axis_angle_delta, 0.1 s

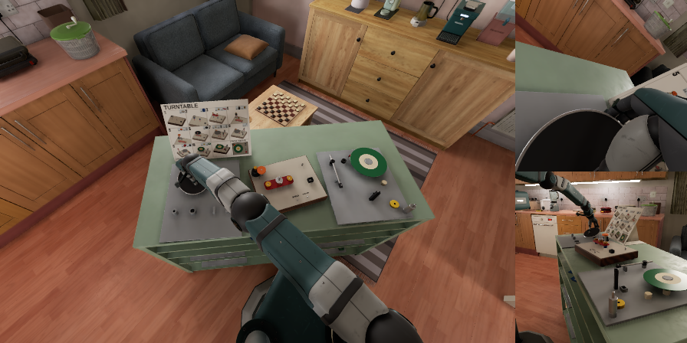R 262 750 54, 2 -1 -100, 25 97 0, 78, tips 16 -10 124, 21 87 125, 4 80 124. Base. Head 32 58. Camera -2 208 904, 45 28 -85, 53 -85 0

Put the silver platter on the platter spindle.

position: 0.1 0.2 -0.4; rotation: 0.95 -0.32 0.02 0.7; gripper: 9.6; thumb: 0.2 -2.7 -1.7; index: 0.0 4.2 -1.7; middle: 0.0 4.8 -1.5
base: 0.0 0.0 0.0
head: 0.2 0.0
